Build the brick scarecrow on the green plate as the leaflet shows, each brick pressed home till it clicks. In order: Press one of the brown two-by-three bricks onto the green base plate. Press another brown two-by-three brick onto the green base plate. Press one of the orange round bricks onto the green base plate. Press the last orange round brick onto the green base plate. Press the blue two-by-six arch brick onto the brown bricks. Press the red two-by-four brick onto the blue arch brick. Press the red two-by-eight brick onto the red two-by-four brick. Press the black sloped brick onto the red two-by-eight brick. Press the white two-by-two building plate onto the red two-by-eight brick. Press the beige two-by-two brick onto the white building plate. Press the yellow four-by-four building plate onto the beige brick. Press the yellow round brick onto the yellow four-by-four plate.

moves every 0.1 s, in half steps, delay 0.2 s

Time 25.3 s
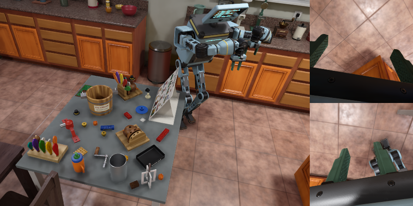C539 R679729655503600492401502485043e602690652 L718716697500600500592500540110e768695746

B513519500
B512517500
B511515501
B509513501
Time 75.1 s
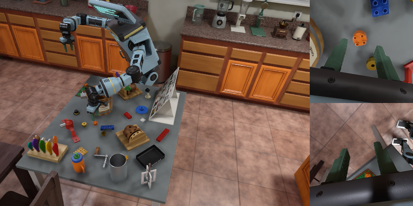C539 R323738717498600502569500573044e339693791 L411783549500600501469501405048e475710587

R484486517
hold
hold
hold
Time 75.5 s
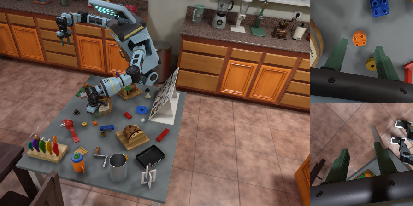C539 R316731725501600500569500572044e340691797 L411783549500600501469501405048e475710587

hold
L498504501500492500500
L496506502500484500500
L497510504500476500500
L497512504500470500500e496498500
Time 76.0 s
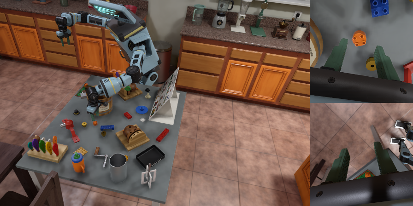C539 R316731725500600500569500572044e340691797 L410783549500600501471501404048e475710587

L496514502500468500500
R500500500 L495514503500468500500
L496520505499466498500
L495522503500468500500
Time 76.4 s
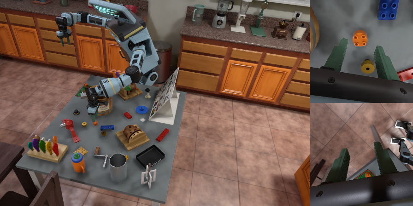C539 R316731725500600500569500572044e340691797 L410785549499600501491500400048e474710587

L496532502500474500500
L498542501500480500500
L498540501
L500534500500496500500
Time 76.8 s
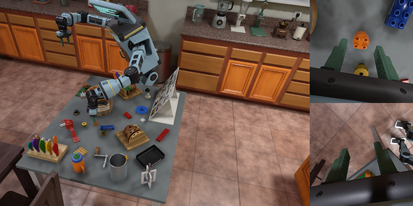C539 R316731725500600500569500572044e340691797 L409791550500600500514500401048e472713588

L500518500
hold
hold
L500500500498502501460
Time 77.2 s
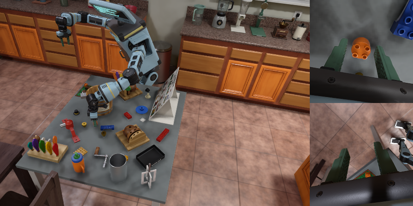C539 R316731725500600500569500572044e340691797 L409798550500600500520501402048e470716589

L500500500498500501460
L500500500500500500460
L500500500502500499469
hold
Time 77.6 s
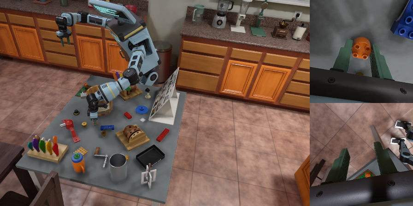C539 R316731725500600500569500572044e340691797 L409798550499600500519500402031e471716588

hold
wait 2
L500480500500504500500
L496460500500508500500
L477442499500518500500
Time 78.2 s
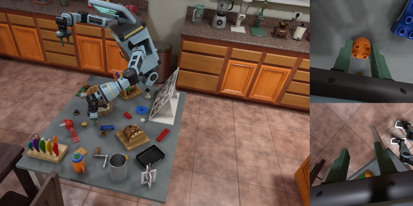C539 R316731725500600500569500572044e340691797 L409798550500600500519500402030e470716589

L455434501500530500500e469472501
L440432502500536500500
L432434499500538500500
L426436500500538500500
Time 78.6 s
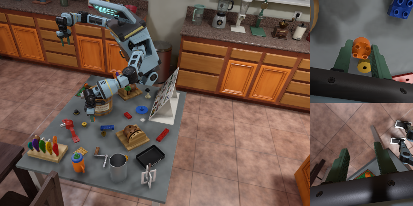C539 R316731725500600500569500572044e340691797 L404786550499600500506500400030e468712588

L422438502500536500500
L422442507498536501500
L424448515498538501500
L428456522500538500500
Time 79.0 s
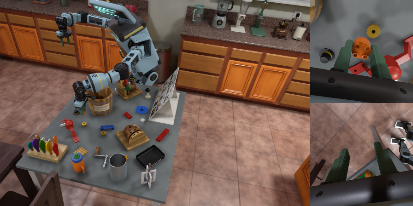C539 R316731725500600500569500572044e340691797 L388772550500600501478501403030e452707592

L431462532500538500500
L435470543500538500500
L438478555500536500500
L446488569498536501500
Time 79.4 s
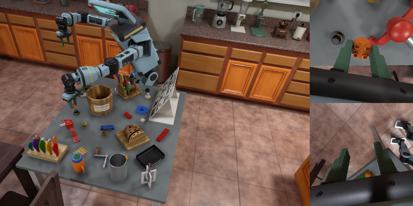C539 R316731725500600500569500572044e340691797 L372762555500600501451501413030e434704601

L453500579498538501500e503494496
L463510585500538500500e506498495
L471516587500536500500e509504491
L481524589500536500500e512510489
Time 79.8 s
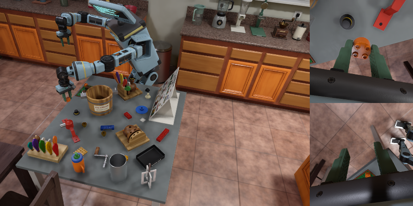C539 R316731725500600500569500572044e340691797 L360759569500600500428500430030e428702605

L487526588502538499500
L494532589502538499500
L499536589500536500500
L502538589501536502500
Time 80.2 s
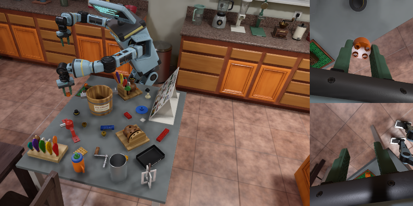C539 R316731725500600500569500572044e340691797 L355763589500600500411500453030e430703604

L504540590502538499500e503514501
L506542589502538499500e496514505
L508542588500536500500e490518507
L508546584500536500500e490522512
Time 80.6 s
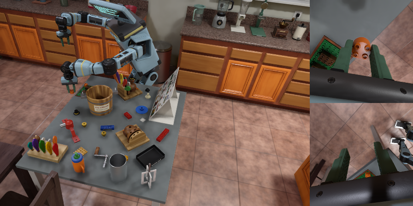C539 R316731725500600500569500572044e340691797 L355772609500600500402500480030e431707603

L507548578500536500500e483524516
L503550566500534500500e484524517
L505552552500530500500e486526516
L501546529503520501500
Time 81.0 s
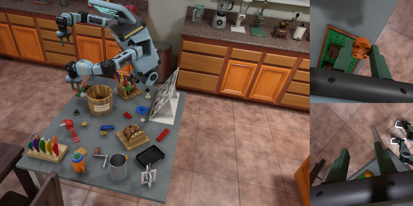C539 R316731725500600500569500572044e340691797 L357782627500600500400500508030e429712605

L501540511500510500500
L500524500
hold
hold
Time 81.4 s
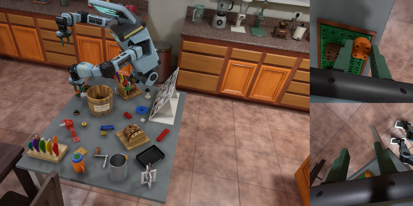C539 R316731725500600500569500572044e340691797 L357792635501600500403501524030e427717608

hold
L501506502
L500512504501500502500
L498512505
L500508504
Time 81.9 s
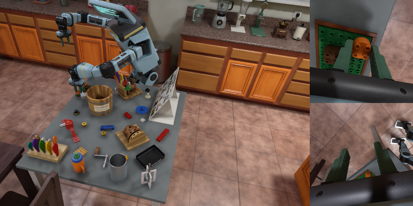C539 R316731725500600500569500572044e340691797 L357794635500600500403501524030e427718609

L501508502
L501510502
L501510502
hold
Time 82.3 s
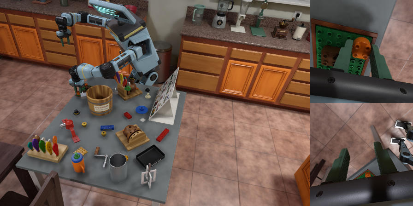C539 R316731725500600500569500572044e340691797 L357795635499600500403500524030e427719609

L501508502502500499500
L501506502
hold
L501510502
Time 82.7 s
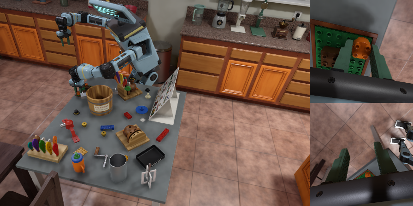C539 R316731725500600500569500572044e340691797 L357796635500600500403500524030e427719609

L500516500
L500520500
L500524500
L503526501
L503524501
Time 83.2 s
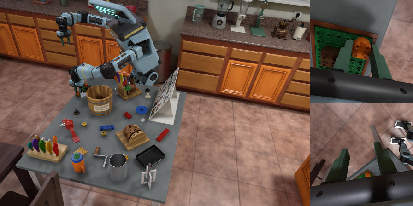C539 R316731725500600500569500572044e340691797 L357796635500600500403500524030e427720609

L503518501
L503510501
L501504502
L501500502
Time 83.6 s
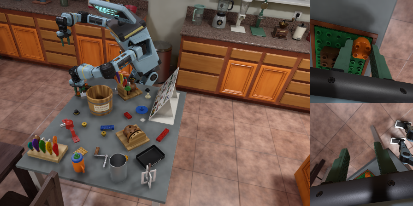C539 R316731725500600500569500572044e340691797 L357796635499600500403499524030e427720609

hold
hold
L501496502
L500494500
R500500500
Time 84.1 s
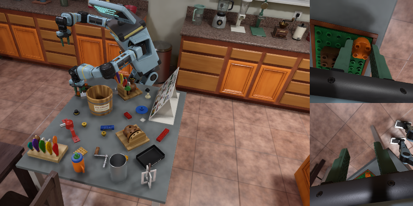C539 R316731725500600500569500572044e340691797 L357796635500600500403500524030e427720609

hold
hold
L500502500
L500504500500500500513
L501504502
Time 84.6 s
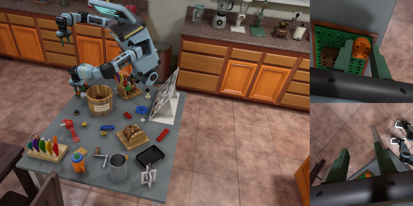C539 R316731725500600500569500572044e340691797 L357796635500600500403500524030e427719609

hold
hold
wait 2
L500480500
L501456497500498500504e503472489
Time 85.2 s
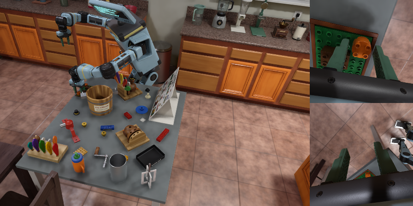C539 R316731725500600500569500572044e340691797 L357796636500600500403500524043e427720609

L508430489500486500500e512458480
L518414479500474500500e524454472
L527406470502468499500e534454466
L535406464502466499500e538454464
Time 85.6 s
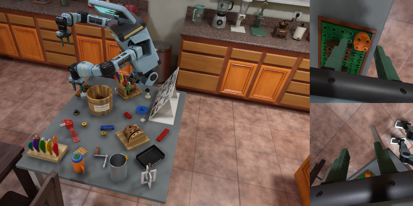C539 R316731725500600500569500572044e340691797 L358787635500600500402500520047e428714607

L538408460500464500500
L540412456499466498500
L546418449501466497500
L552430444502464499500
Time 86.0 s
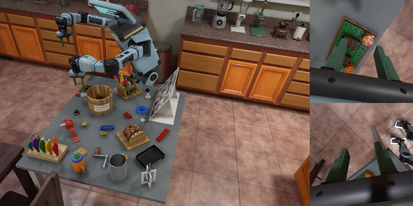C539 R316731725501600500569499572044e340691797 L365767627499600500400499494047e437704599

L555442437500462500500
L560452433500464500500e570474475
L564464428499464498500
L568474424499464498500
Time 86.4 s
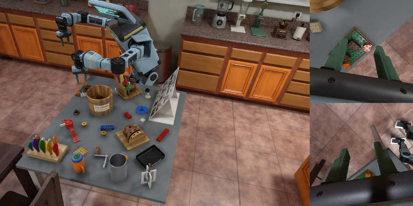C539 R316731725500600500569500572044e340691797 L376751615499600500405499467047e450698592

L572488422502464499500
L571492420500464500500
L573498419499466498500
L572502422500466500500
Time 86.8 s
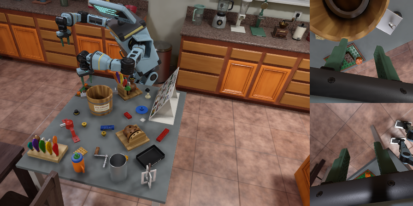C539 R316731725500600500569500572044e340691797 L390745598499600501418500443047e467696588

L571504420500466500500e572500499
L571504420500466500500
L571510420500464500500
L569518421499464498500
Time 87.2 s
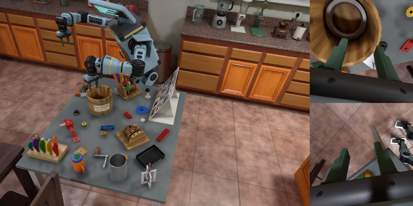C539 R316731725500600500569500572044e340691797 L406745581499600501436500423047e484697586

L568530424501464497500
L564538428500464500500
L560550433500464500500
L555564437500464500500
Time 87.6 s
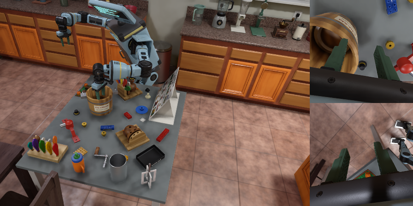C539 R316731725500600500569500572044e340691797 L422749563500600501459501409047e495699588

L550576445499464498500
L544582450499464498500
L538586455498466501500
L532584463498468501500e495508498
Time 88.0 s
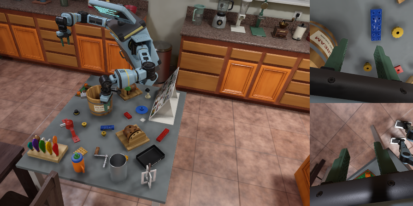C539 R316731725500600500569500572044e340691797 L434762550500600501485501401047e501702589

L521570475500476500500
L510548488500484500500
L504528498
hold
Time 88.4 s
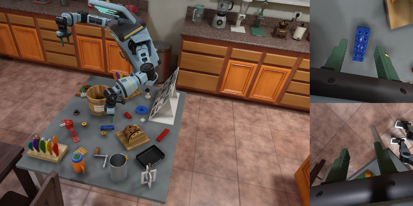C539 R316731725500600500569500572044e340691797 L441780542500600501508501400047e499704588

hold
hold
L487506498
L475516495
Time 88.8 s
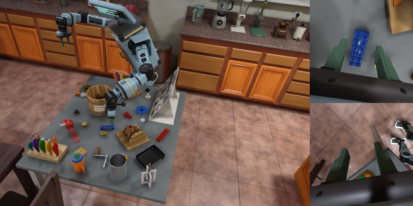C539 R316731725500600500569500572044e340691797 L442783541500600501512501401047e498705588

L461528495500498500500
L457538495
L467546497
L484548499
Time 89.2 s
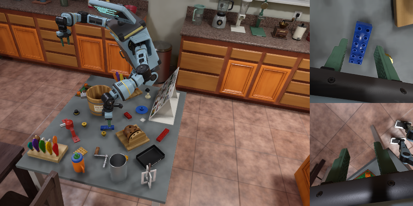C539 R316731725500600500569500572044e340691797 L435788540500600501513501401047e493707587

L496540500498500501500
L500530500
L500516500
hold
